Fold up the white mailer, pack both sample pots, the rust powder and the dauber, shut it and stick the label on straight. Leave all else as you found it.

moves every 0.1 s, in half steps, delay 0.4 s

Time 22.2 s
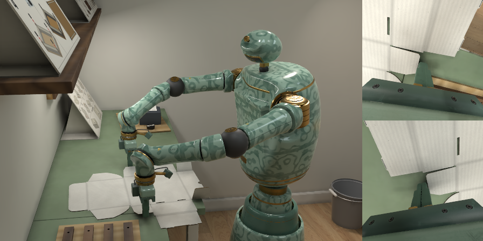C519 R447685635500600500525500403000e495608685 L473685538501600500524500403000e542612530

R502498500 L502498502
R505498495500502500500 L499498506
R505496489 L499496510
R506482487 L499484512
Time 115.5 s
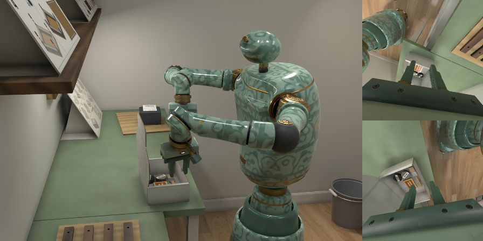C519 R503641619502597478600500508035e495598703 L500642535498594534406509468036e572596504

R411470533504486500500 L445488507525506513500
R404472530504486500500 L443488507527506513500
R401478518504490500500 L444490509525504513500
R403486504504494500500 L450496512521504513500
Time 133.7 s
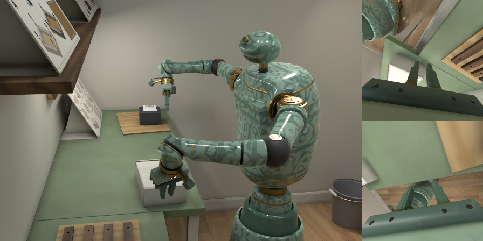C519 R485651731502592462496538592046e553602771 L490659529491592538412510454019e568608506

hold
hold
R500500500
B502493500
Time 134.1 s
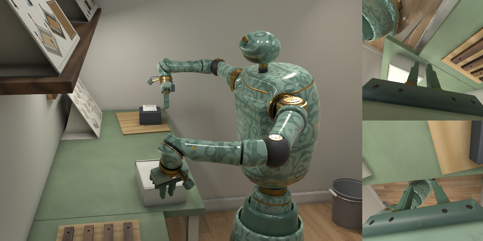C519 R484651738504593463490538592046e553601771 L490659529491592538412510454019e568608506

B505481500
B508468500
B511456500
B514448500
B516444500
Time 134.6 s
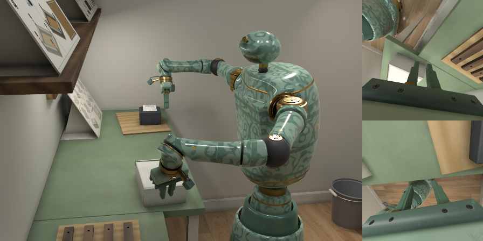C519 R484650738504593463490537592046e553601772 L490659530491592538412510454019e567608507

B516443500
B514445500
B513451500
B511460500
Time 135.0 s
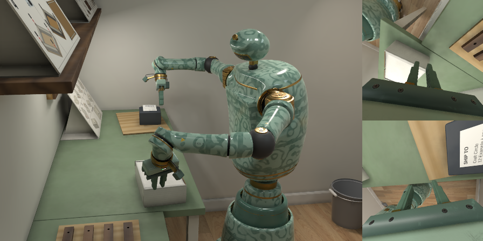C519 R475651755504593463490537592046e544601788 L481659547491592538412510454019e559608523

B507472500
B503486500
hold
hold
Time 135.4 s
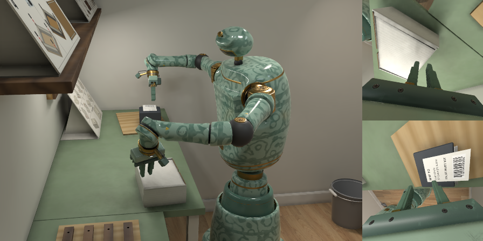C519 R464651777504593463490538592046e533601810 L470659569491592538412510454019e547608545

hold
hold
hold
hold
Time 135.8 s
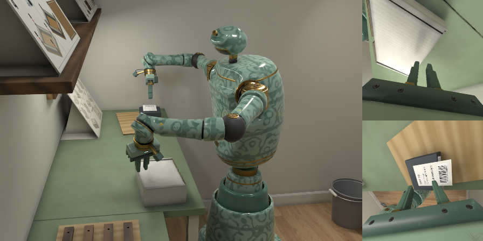C519 R460651784504593463490538592046e529601817 L466659575491592538412510454019e544608552

hold
hold
R495500526494500499494
R490504549486500498493
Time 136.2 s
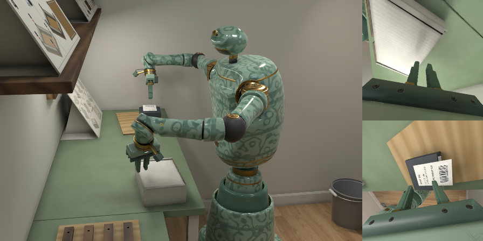C519 R460651783504593463490537592046e529601817 L466659575491592538412510454019e544608552

R488518565482500498500
R486532567482500500505
R491548539488500500500
R499558506
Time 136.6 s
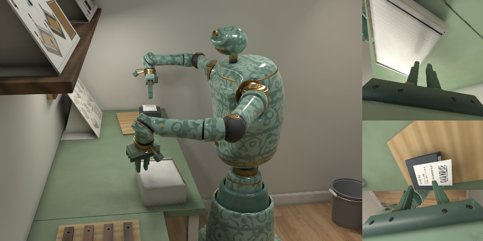C519 R460651785505592461490539592040e529602817 L466659575491592538412510454019e544608552

R503550488
R504532486
R503514492
R502504498
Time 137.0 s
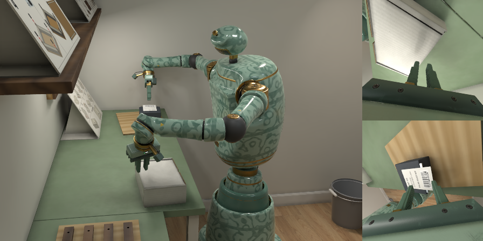C519 R457657797505586450491550586044e526603816 L466659575491592538412510454019e544608552

hold
hold
R500486500500500500480
R500474500500500500464
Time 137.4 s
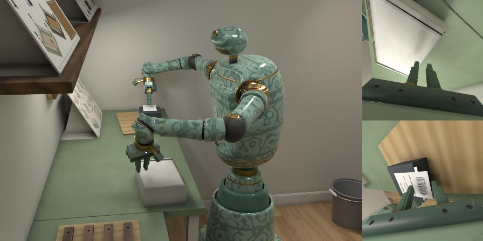C519 R458665795506587450490550586044e525603815 L466659575491592538412510454019e544608552

R500470500
R501474492498500500487
R500480496
R499490506
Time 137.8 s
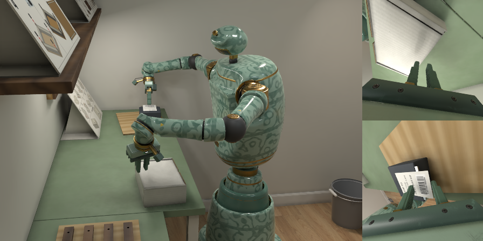C519 R458664796505587451491550586028e526603816 L466659575491592538412510454019e544608552

hold
hold
hold
R502478500
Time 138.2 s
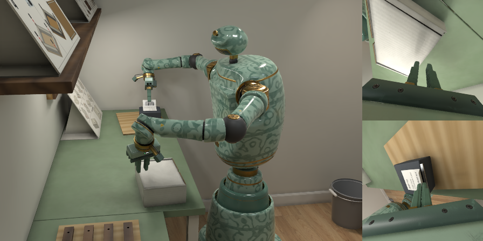C519 R458659795505587450491550586000e526603816 L467659575491592538412510454019e544608552

R502452500
R502424500
R499408496500502500500
R496410467500510500500
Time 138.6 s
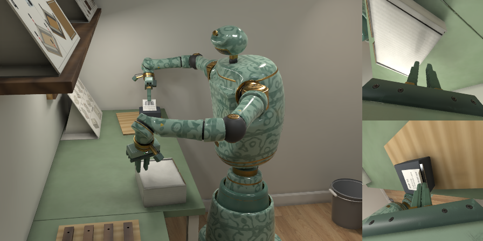C519 R458658795505587450491550586000e526603816 L466659575491592538412510454019e544608552

R492426435498522500500
R488456404498532500500
R486486383496536500500
R485500375496540500500
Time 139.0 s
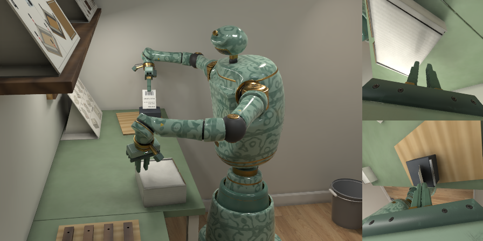C519 R457641794504587450492550586000e527601816 L466659575491592538412510454019e544608552

R485502377496540501500
R487502377496540501500
R491502376494540501500
R495504376494538503500
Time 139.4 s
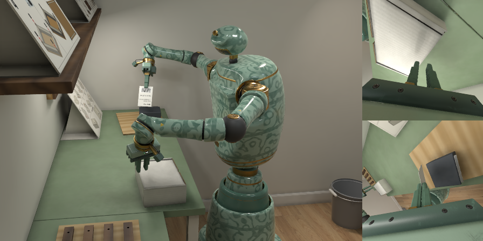C519 R454634772492586450513551585000e528600816 L466659575491592538412510454019e544608552

R499504375493536505500e446500481
R501504375491536507500e437496470
R503504377491536507500
R505506378493536507500
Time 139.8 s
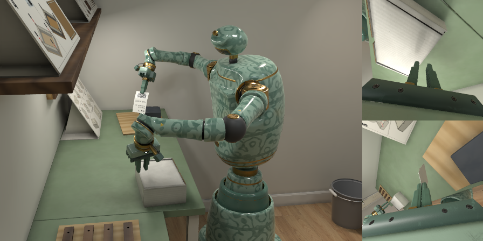C519 R451634746477585453538553576000e523601815 L466659575491592538412510454019e544608552

R505506378493536507500
R505504378491536507500
R507506378491534507500e398488382
R511508378490532513500
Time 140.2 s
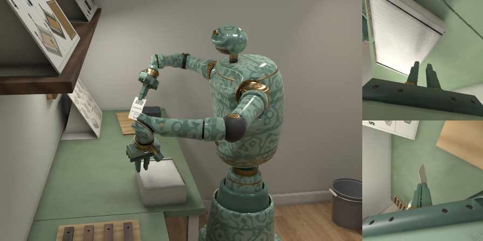C519 R451636719461582457554558561000e508601808 L466659575491592538412510454019e544607552

R513512379489528521500
R519516381486524529500
R523518384486522532500
R523520384486520534500
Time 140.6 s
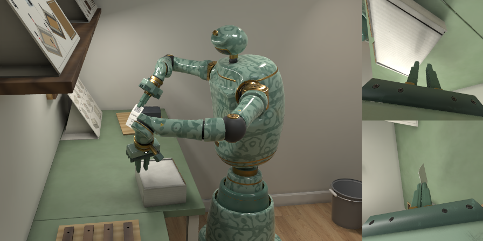C519 R452637693446577466564564542000e486600787 L466659575491592538412510454019e544608552

R522520386486518534500
R521518398486516531500
R519514412489516527500
R514512433493512521500
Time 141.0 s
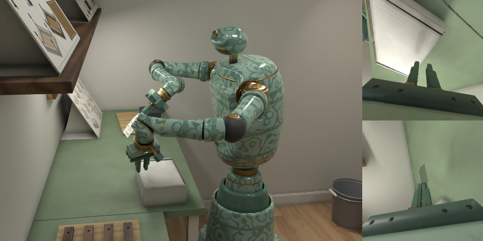C519 R455640667425560471555580524000e472602755 L466659575491592538412510454019e544608552

R510508451494508515500
R505506474497504508500
hold
hold
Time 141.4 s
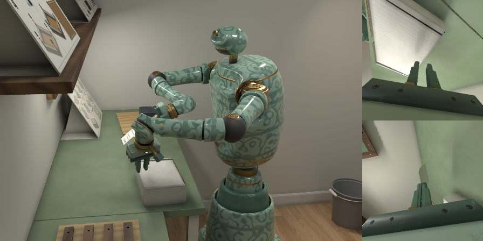C519 R459644646411539476538592511000e473610724 L466659575491592538412510454019e544608552

hold
hold
hold
hold
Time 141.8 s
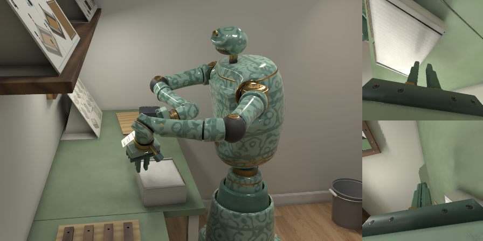C519 R460645641409534478533594508000e476614715 L466659575491592538412510454019e544608552

R500500502
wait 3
B499502500
B498507500
B495514500
B492522500
B490529500
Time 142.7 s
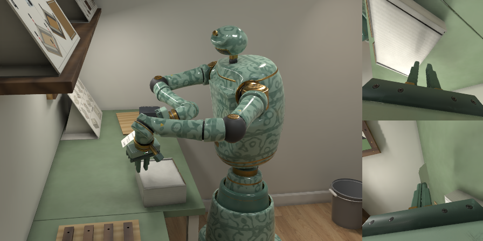C519 R460645641409534478533594508000e475614716 L466659575491592538412510454019e544608552

B488534500
B486539499
B486542499
B485543500
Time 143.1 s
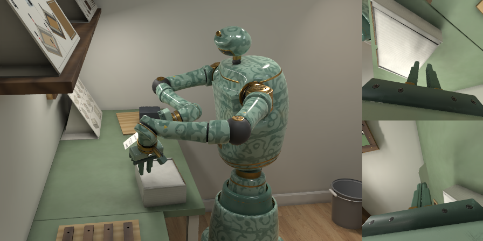C519 R464645635409534478534594508000e479614710 L471659568491592538412510454019e547608546

B485543500
B485542500
B486539500
B488535500
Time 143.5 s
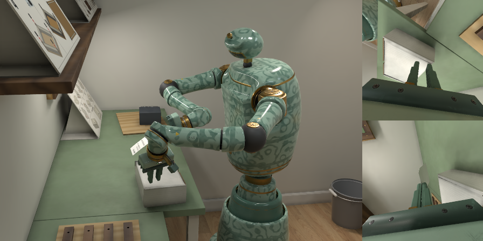C519 R474645619409534478533594508000e488614696 L480659553491592538412510454019e556608532

B490530500
B492523500
B494515500
B497508500
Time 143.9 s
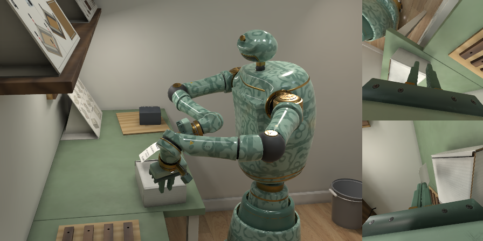C519 R484645603409534478533594508000e498614680 L490659537491592538412510454019e566608515

hold
hold
hold
hold
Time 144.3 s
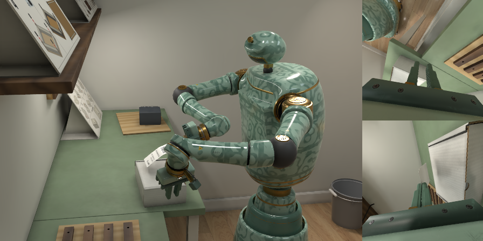C519 R489645595409534478533594508000e504614670 L495659529491592538412510454019e572608506

R508506501 L493498525494504499500
R512514501500502500500 L481498552488508499500
R504522502 L473496573484512498500
R494526499 L471496583482512498500
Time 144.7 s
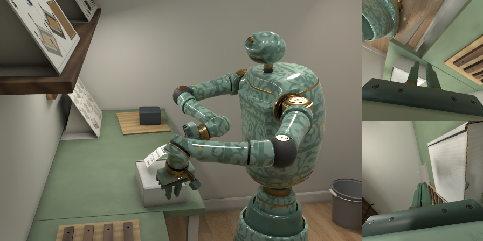C519 R489645595409534478534594508000e505614670 L495659529491592538412510454019e573608506

R490526499 L469494589480512498500
R490522499 L467494589480514496500
R494514499 L469494589480514496500
R500508500 L469496591480514498500
